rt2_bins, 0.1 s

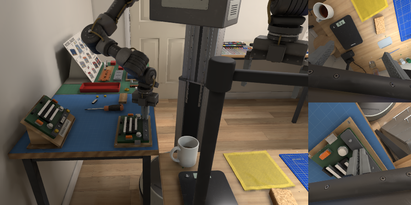R 304 -65 49, -1 0 -100, -28 96 0, 3. L 398 412 363, 0 0 -100, 0 100 0, 110. Camera 998 479 590, -72 -51 -47, -59 81 2

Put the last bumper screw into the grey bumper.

0 128 128 130 128 128 128 255 128 128 128 128 128 128 0
